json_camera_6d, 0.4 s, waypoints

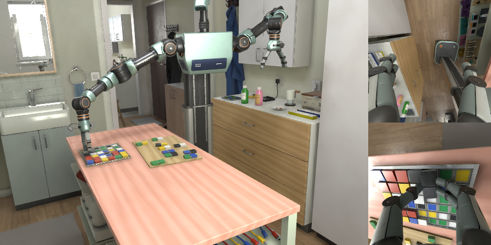R -493 134 1597, 13 99 8, -43 -1 90, 25, tips 0 -22 145, 12 20 147, -12 21 146. L 522 -332 1811, 4 96 26, -95 12 -28, 126, tips 0 75 145, 12 -74 147, -12 -74 147. Base. Camera 564, -4 -96 -26
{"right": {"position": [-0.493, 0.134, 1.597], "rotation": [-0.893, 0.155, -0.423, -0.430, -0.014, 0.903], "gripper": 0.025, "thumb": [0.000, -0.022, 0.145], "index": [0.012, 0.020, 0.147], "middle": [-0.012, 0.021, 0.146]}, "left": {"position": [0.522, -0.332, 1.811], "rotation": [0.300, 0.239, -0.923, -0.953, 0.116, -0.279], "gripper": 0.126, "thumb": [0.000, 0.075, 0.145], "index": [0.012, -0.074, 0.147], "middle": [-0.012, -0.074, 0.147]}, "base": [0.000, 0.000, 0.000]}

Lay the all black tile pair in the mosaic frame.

{"right": {"position": [-0.492, 0.140, 1.598], "rotation": [-0.887, 0.154, -0.435, -0.441, -0.010, 0.897], "gripper": 0.011, "thumb": [0.000, -0.012, 0.143], "index": [0.012, 0.013, 0.145], "middle": [-0.012, 0.016, 0.145]}, "left": {"position": [0.522, -0.332, 1.811], "rotation": [0.300, 0.238, -0.924, -0.953, 0.115, -0.280], "gripper": 0.126, "thumb": [0.000, 0.075, 0.145], "index": [0.012, -0.074, 0.147], "middle": [-0.012, -0.074, 0.147]}, "base": [0.001, 0.000, 0.000]}
